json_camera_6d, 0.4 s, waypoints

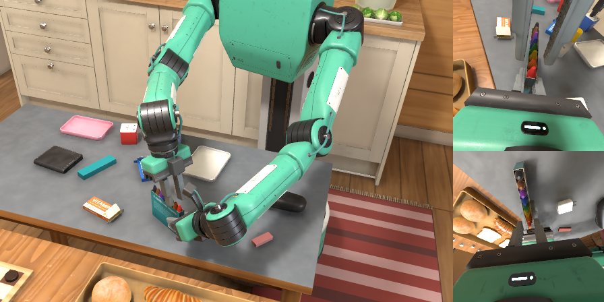R -124 112 1110, 14 90 41, 72 -38 58, 24. L -128 170 1156, -61 6 79, 72 -38 59, 15. Base. Camera 854, 4 -82 -58
{"right": {"position": [-0.124, 0.112, 1.110], "rotation": [-0.684, -0.212, 0.698, 0.716, -0.381, 0.585], "gripper": 0.024}, "left": {"position": [-0.128, 0.170, 1.156], "rotation": [-0.334, -0.924, -0.189, 0.717, -0.379, 0.585], "gripper": 0.015}, "base": [0.000, 0.000, 0.000]}

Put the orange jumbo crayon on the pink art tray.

{"right": {"position": [-0.124, 0.123, 1.118], "rotation": [-0.684, -0.213, 0.698, 0.716, -0.381, 0.585], "gripper": 0.024}, "left": {"position": [-0.128, 0.170, 1.156], "rotation": [-0.335, -0.921, -0.198, 0.711, -0.385, 0.589], "gripper": 0.013}, "base": [0.000, 0.000, 0.000]}
